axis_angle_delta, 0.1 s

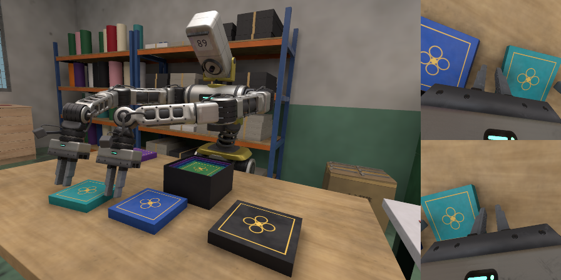R 639 -196 835, 29 7 -96, 21 -98 0, 20. L 603 -18 835, 29 6 -95, 21 -98 0, 20. Base. Camera 949 459 1097, -87 -46 -19, -48 88 5

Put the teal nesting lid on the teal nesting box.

right position: 0.0 0.1 -0.2; rotation: -0.16 -0.98 -0.11 0.1
left position: 0.0 -0.1 -0.2; rotation: -0.59 -0.34 -0.73 0.1
base: 0.0 0.0 0.0
